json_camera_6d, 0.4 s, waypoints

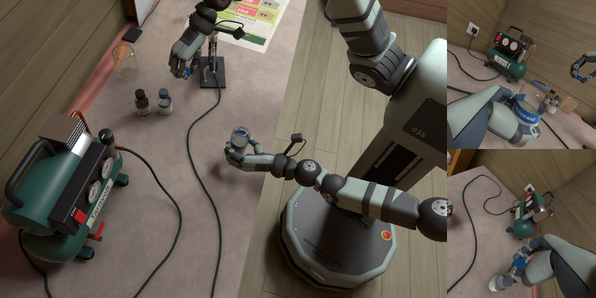R -95 -195 891, -14 55 82, -68 55 -48, 15, tips 13 24 104, 18 48 105, 4 55 105, -11 47 102. L 36 -18 931, -53 -62 58, 85 -41 33, 41, tips 12 -10 104, 17 -62 105, 4 -64 105, -10 -64 102. Camera 1747, 5 -54 -84
{"right": {"position": [-0.095, -0.195, 0.891], "rotation": [0.722, 0.623, -0.301, -0.678, 0.553, -0.485], "gripper": 0.015, "thumb": [0.013, 0.024, 0.104], "index": [0.018, 0.048, 0.105], "middle": [0.004, 0.055, 0.105], "ring": [-0.011, 0.047, 0.102]}, "left": {"position": [0.036, -0.018, 0.931], "rotation": [-0.033, -0.665, -0.746, 0.849, -0.412, 0.330], "gripper": 0.041, "thumb": [0.012, -0.010, 0.104], "index": [0.017, -0.062, 0.105], "middle": [0.004, -0.064, 0.105], "ring": [-0.010, -0.064, 0.102]}}

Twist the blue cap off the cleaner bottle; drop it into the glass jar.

{"right": {"position": [-0.162, -0.243, 0.922], "rotation": [0.477, 0.779, -0.408, -0.859, 0.316, -0.402], "gripper": 0.000, "thumb": [0.014, 0.050, 0.094], "index": [0.017, 0.040, 0.101], "middle": [0.004, 0.040, 0.098], "ring": [-0.011, 0.044, 0.101]}, "left": {"position": [0.036, -0.018, 0.931], "rotation": [-0.033, -0.666, -0.746, 0.850, -0.411, 0.330], "gripper": 0.025, "thumb": [0.014, -0.033, 0.100], "index": [0.017, -0.052, 0.103], "middle": [0.004, -0.056, 0.104], "ring": [-0.010, -0.060, 0.101]}}
